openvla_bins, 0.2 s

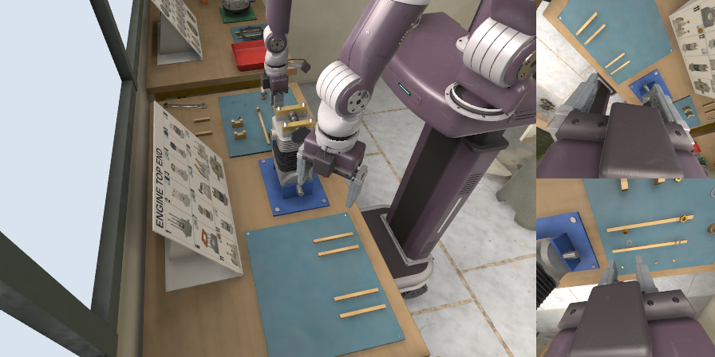R 28 -237 1087, 3 66 75, -25 -72 65, 34. L 115 18 655, 2 66 75, -83 -41 38, 94. Base. Camera 787, -2 -66 -75

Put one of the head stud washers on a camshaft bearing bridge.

127 144 154 129 131 132 75 128 128 128 128 128 128 255 128 128 128
